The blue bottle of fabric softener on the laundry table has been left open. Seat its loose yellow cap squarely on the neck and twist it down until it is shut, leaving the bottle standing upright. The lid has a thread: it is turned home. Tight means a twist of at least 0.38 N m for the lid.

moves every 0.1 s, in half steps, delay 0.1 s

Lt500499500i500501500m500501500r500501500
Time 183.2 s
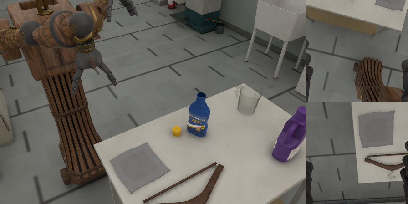C539 R440639441500600500587500550126t500425645i523574647m500574647r477574647e375609490 L455624571525591465423496436126t500576645i523426647m500426647r477426647e442600672

L504506488500496506500t500491500i500509500m500509500r500509500
L512514470503490518500t500488500i500512500m500512500r500512500
L522526448506484532500t500489500i500511500m500511500r500511500
L531538427507478545500t500491500i500511500m500511500r500511500
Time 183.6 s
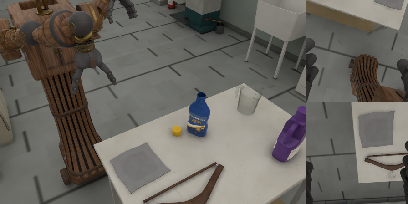C539 R440639442500600500587500550126t500425645i523574647m500574647r477574647e375609490 L457627565515594469429488430110t500565645i523437647m500437647r477437647e448595665

L538546416506474553500t500493500i500511500m500511500r500511500
R502500499 L539552413506468558500t500494500i500511500m500511500r500511500
L538556416504466559500t500494500i500504500m500504500r500504500
L537556421504464559500t500493500i500504500m500504500r500504500
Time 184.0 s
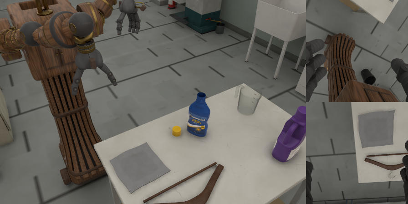C539 R440639441500600500587500550126t500425645i523574647m500574647r477574647e375610490 L464638546480594473457467416092t500558646i523448647m500448647r477448647e467591647

L539554424501462558500t500492499
L539556424497462557500t500495500i500505500m500505500r500505500
L538556429494462556500t500499500i500501500m500501500r500501500
L541556436493460552500t500499500i500501500m500501500r500501500
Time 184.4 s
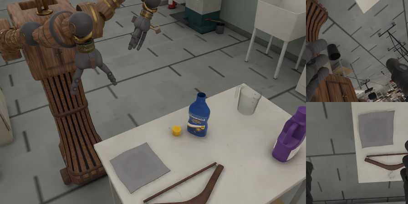C539 R440639441500600500587500550126t500425645i523574647m500574647r477574647e375610490 L471649532453581465494458410083t500552645i523451647m500451647r477451647e478596637

L540556443492460551500t500486500i500507500m500507500r500507500
L536556449491460549500t500498500i500499500m500499500r500499500
L531556453491460547500t500493500i500503500m500503500r500503500
L529558458490460545500t500504500i500496500m500496500r500496500
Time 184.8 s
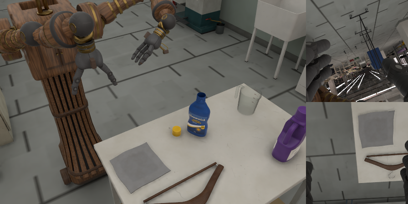C539 R440639441500600500587500550126t500425645i523574647m500574647r477574647e375610489 L479661519439557445537459417075t500547646i523454647m500454647r477454647e488611632

L530558462490458545500t500504500
L530558467490456545500t500504500
L526554473490458540500
L521546477493462535500t500501499e497586520
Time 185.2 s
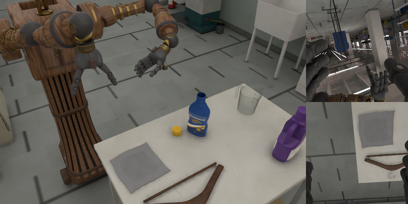C539 R440639441500600500587500550126t500425645i523574647m500574647r477574647e375610489 L487675510446529421576475440081t500550646i523451647m500451647r477451647e492637635

L520540481494464533500e497546510
L519540484496464532500e500520504
L520540486497464531500e493534509
L521540487497466531500e483576522
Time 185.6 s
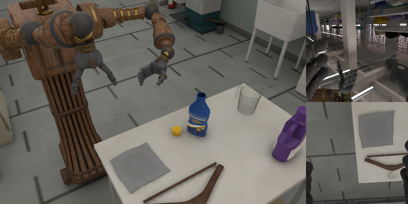C539 R440639441500600500587500550126t500425645i523574647m500574647r477574647e375609490 L492684506464515408593495463082t500550645i523451647m500451647r477451647e491646638

L525544488497458536500
L532552487498448544500
L532556489501444547500
L532558489504444548500
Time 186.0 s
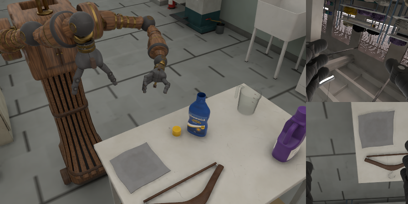C539 R440639442500600500587500550126t500425645i523574647m500574647r477574647e375610489 L499695504497507400597525499082t500551645i523451647m500451647r477451647e482671643

L530556490508446546500
L529550491510448546500
L529548493512450545500
L528548495512450547500
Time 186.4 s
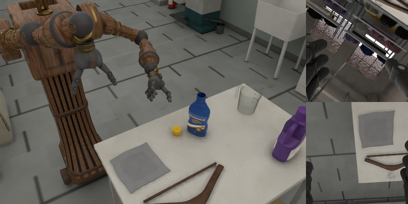C539 R440639441500600500587500550126t500425645i523574647m500574647r477574647e375610489 L506707502531519407575555536082t500551645i523451647m500451647r477451647e470694640

L527548498515450548500
L527546498517452547500
L526546496519456548500
L525548497522456549500
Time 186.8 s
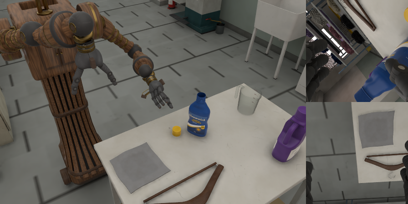C539 R440639441500600500587500550126t500425645i523574647m500574647r477574647e375610489 L513718501550544425534570563082t500551645i523451647m500451647r477451647e461710625

L524550495523456551500
L524550495523458551500
L523548493525460551500
L520544492524462549500
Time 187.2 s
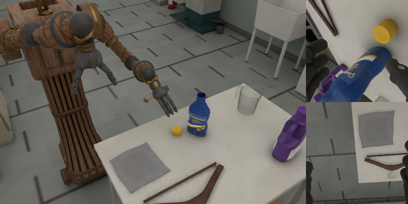C539 R440639441500600500587500550126t500425645i523574647m500574647r477574647e375610489 L518729500547573451486561578082t500551645i523451647m500451647r477451647e459717602

L516536491522468543500
L515530494519474536500
L512522497516478528500
L509514501511484522500
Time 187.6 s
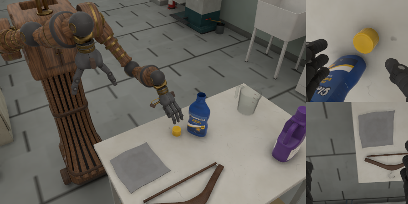C539 R440639441500600500587500550126t500425645i523574647m500574647r477574647e375610489 L521737499532590471454541579082t500551645i523451647m500451647r477451647e461714585

L504508500507490512500
hold
hold
hold
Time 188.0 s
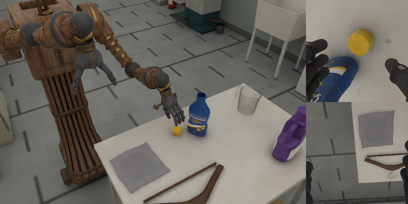C539 R440639441500600500587500550126t500425645i523574647m500574647r477574647e375610489 L521738499528593475449536578082t500551645i523451647m500451647r477451647e462713582

hold
L505508496504502505500t500495500i500504500m500504500r500504500
L509518490510502513500
L509528486516502519500i500504500m500504500r500504500
L509534486520502522500t500497500i500504500m500504500r500505500
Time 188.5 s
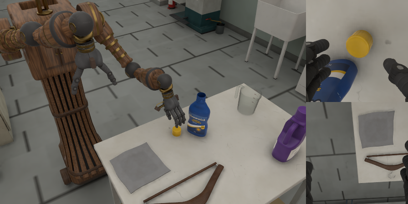C539 R440639442500600500587500550126t500425645i523574647m500574647r477574647e375610489 L522742497519596482447526581075t500547645i523454647m500454647r477454647e463710575

L509536486520502524500i500504500m500504500
L508536488520504524500t500498500i500505500m500505500r500505500
L505534491517504521500t500498500i500505500m500505500r500505500
L502530495512502514500t500495500i500505500m500505500r500505500
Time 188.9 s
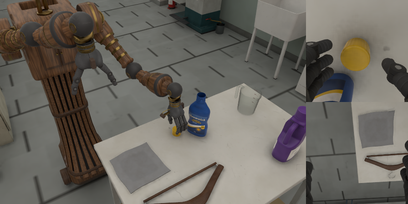C539 R440639441500600500587500550126t500425645i523574647m500574647r477574647e375610489 L524750495502600496446504584069t500545645i523459647m500459647r477459647e466700561

L501526497506500509500i500505500m500505500r500505500
L500520500t500495500i500505500m500505500r500505500
L501510502t500495500i500505500m500505500r500505500
Lt500495500i500505500m500505500r500505500
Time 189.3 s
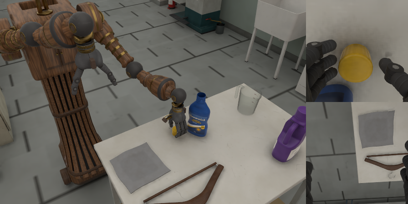C539 R440639441500600500587500550126t500425645i523574647m500574647r477574647e375610489 L524754494497600499446500584060t500541645i523464647m500464647r477464647e467698558

L501500502t500495500i500505500m500505500r500505500
Lt500495500i500506500m500506500r500506500
Lt500495500i500506500m500506500r500506500
Lt500495500i500506500m500506500r500506500
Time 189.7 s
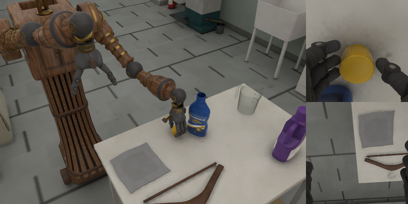C539 R440639441500600500587500550126t500425645i523574647m500574647r477574647e375610489 L524755495498600498446500584049t500536645i523470647m500469647r477470647e467698559

Lt500495500i500506500m500506500r500506500
Lt500501500i500506500m500501500r500506500
Lt500501500i500506500r500506500
Li500506500r500501500
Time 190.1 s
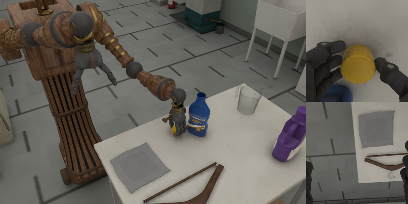C539 R440639441500600500587500550126t500425645i523574647m500574647r477574647e375610489 L524755495498600498446500584046t500535645i523477647m500472647r477476647e467698559

Li500506500
Li500506500
Li500506500
Li500506500
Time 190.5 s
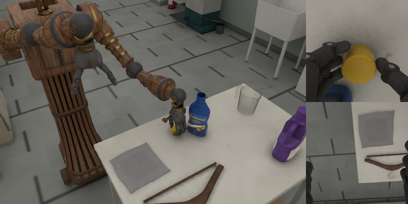C539 R440639441500600500587500550126t500425645i523574647m500574647r477574647e375610489 L524755495498600498446500584046t500535645i523484647m500472647r477476647e467698559

Li500506500
Li500506500
Li500506500
Li500506500
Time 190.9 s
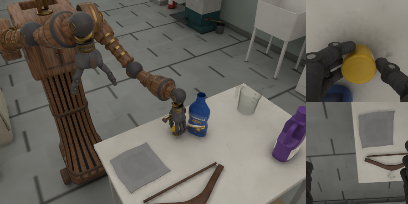C539 R440639441500600500587500550126t500425645i523574647m500574647r477574647e375610489 L524755495498600498446500584046t500536645i523490647m500472647r477476647e467698559

Lt500494499i500503498m500504499r500504499
Lt500484496i500507496m500509497r500509497
Lt500480495i500508496m500511497r500511497
Lt500478494i500508496m500512497r500511497
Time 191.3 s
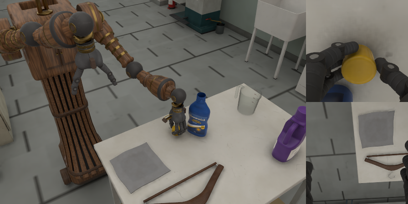C539 R440639441500600500587500550126t500425645i523574647m500574647r477574647e375610489 L524755495498600498446500584042t500533645i523494646m500473646r477478647e467698559

Lt500478494i500508497m500512497r500512497
Lt500477494i500508497m500514497r500513496
Lr500514496
L499496498
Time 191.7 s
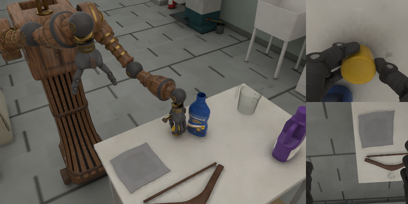C539 R440639441500600500587500550126t500425645i523574647m500574647r477574647e375610489 L524755495498600498446500584042t500532645i523494646m500473647r477477647e467698559

L494482491498492501500
L491466484497482503500
L488446477496470506500
L487432473495462509500
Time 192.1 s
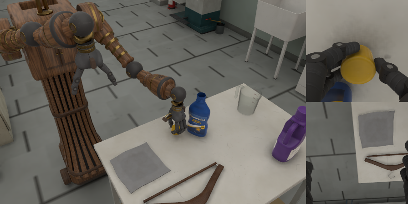C539 R440639441500600500587500550126t500425645i523574647m500574647r477574647e375610489 L523748491496600496436500576041t500532645i523495646m500473647r477477647e467697557

L487426473492458507500
L490422474492454507500
L491422478493452509500
L493424481492452507500
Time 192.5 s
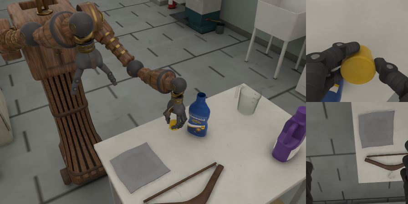C539 R440639441500600500587500550126t500425645i523574647m500574647r477574647e375610489 L520731485493599488414499551041t500532645i523495646m500473647r477477647e469693555

L495428487492452507500
L496430491492452507500
L500434494495452509500
L502438499495452509500
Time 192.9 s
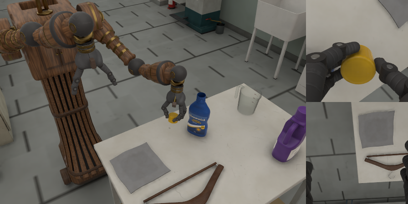C539 R440639441500600500587500550126t500425645i523574647m500574647r477574647e375610489 L519718483493598481402497521041t500532645i523495646m500473647r477477647e471691555

L503440503494452507500
L506442504494452507500
L507446508493452509500i500506497m500515496
L507448512493452509500
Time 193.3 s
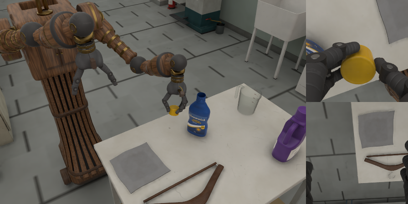C539 R440639441500600500587500550126t500425645i523574647m500574647r477574647e375610489 L521705483495597475402491485041t500532645i523495646m500473647r477477647e474688556

Re495484504 L510452513493452509500
L511454513493454509500
L516458517495454509500
L517460521495452509500
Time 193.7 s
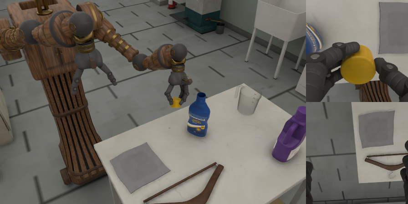C539 R440639441500600500587500550126t500425645i523574647m500574647r477574647e375608490 L524694487500595468416483448041t500532645i523494646m500473647r477477647e478686560

L521462526493452509500
L523464530493452509500
Re502508499 L527466535493452509500
L529468536493452509500
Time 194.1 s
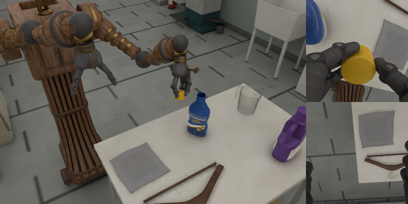C539 R440639441500600500587500550126t500425645i523574647m500574647r477574647e375609490 L529686493506593465442474423041t500532645i523494646m500473647r477477647e482684566

L531470539493454509500
L533472540493454509500i500506498
L535476544493454509500
L536478546493456509500
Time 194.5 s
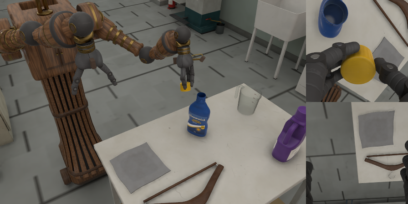C539 R440639441500600500587500550126t500425645i523574647m500574647r477574647e375609490 L535680500511592463470467410041t500532645i523494646m500473647r477477647e486682572

L532482543495464509500
L529486536496470506500
L522490528497478503500
L514492520499484503500
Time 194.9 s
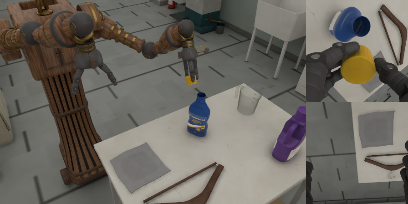C539 R440639441500600500587500550126t500425645i523574647m500574647r477574647e375609490 L543677509516591463496463407041t500532645i523494646m500473647r477477647e490679580

L507492512
R498498501
R500500500 L501500502500500500500
R502500499
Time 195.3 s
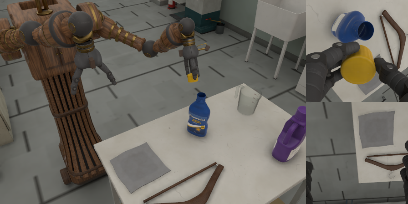C539 R439639442500600500587500550126t500425645i523574647m500574647r477574647e375609490 L544676511517591463501463407041t500532645i523494646m500473647r477477647e490678582

hold
hold
hold
L496498500
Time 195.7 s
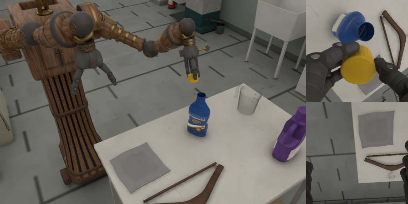C539 R440639442500600500587500550126t500425645i523574647m500574647r477574647e375610490 L544676511517591463501463407041t500532645i523494646m500473647r477477647e491678582

L495498498
R499500498
hold
hold
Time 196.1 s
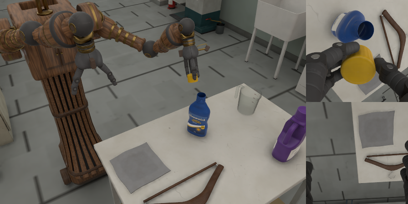C539 R440639441500600500587500550126t500425645i523574647m500574647r477574647e375609490 L544676511517591463501463407041t500532645i523494646m500473647r477477647e491678582

hold
L512510491505500502500
L524524480511500506500
L532534468516498507500t500477493m500516495r500516495
L535538464517498506500t500473491i500507497m500518495r500517494
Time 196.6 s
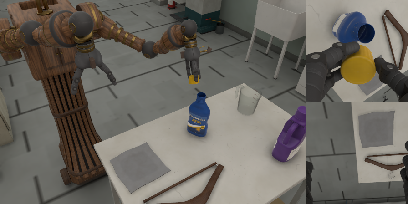C539 R440639442500600500587500550126t500425645i523574647m500574647r477574647e375609490 L547680508514594468502468405041t500532645i523494646m500473647r477477647e489675572

L530534468516500507500t500471489i500509496m500519494r500519493
R499498503 L522526478512500504500t500469489i500510496m500520494
L513518488510500503500
L506512493507500501500i500509496r500520493
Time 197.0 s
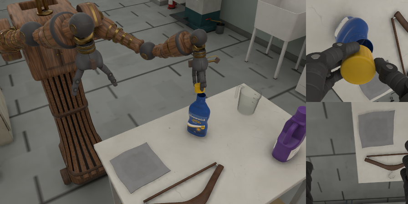C539 R440639441500600500587500550126t500425645i523574647m500574647r477574647e375609490 L553687502509597479504478402041t500532644i523495646m500473647r477477647e487669561

R496498501e497484503 L504506490504500500500t500475492i500506498m500517495r500517495
L503504486t500479493i500504498m500515495r500515495
L504502488503500501500
L503502492505500502500i500504498
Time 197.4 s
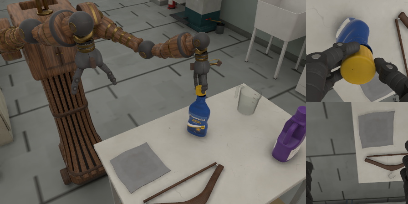C539 R440639441500600500587500550126t500425645i523574647m500574647r477574647e375607490 L554689500508598482504481402041t500532644i523494646m500473647r477477647e486665557

L502500495510500504500
L503502497516500507500
L502504495518498508500t500477493i500505498m500516495
R497498499 L499504496518500508500
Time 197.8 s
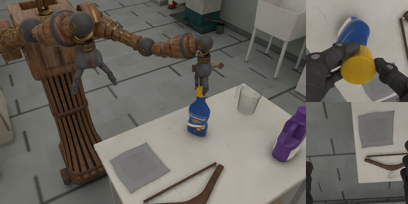C539 R440639441500600500587500550126t500425645i523574647m500574647r477574647e374606491 L555690498504600491504491401041t500532644i523494646m500473646r477477647e485653551

R500498500e507528491 L498502501512500504500t500474492i500507498m500518495r500517494
L498504501506500498500t500471490i500508497m500519494r500519493
L501506504t500472490
Lt500478494i500504499m500515496r500515495
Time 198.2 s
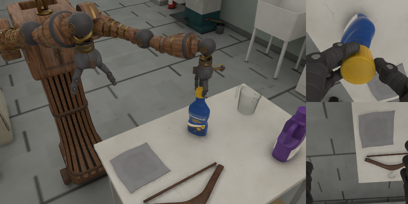C539 R440639441500600500587500550126t500425645i523574647m500574647r477574647e375609490 L554690498502600498504498400041t500532644i523495646m500473646r477478647e484646548

hold
hold
Li500504498
L497498499
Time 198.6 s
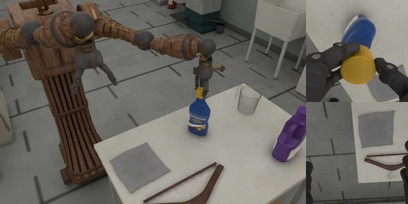C539 R440639441500600500587500550126t500425645i523574647m500574647r477574647e375609490 L555691499502600498504498400041t500532644i523494647m500473646r477478647e484648548

hold
hold
hold
L498498501
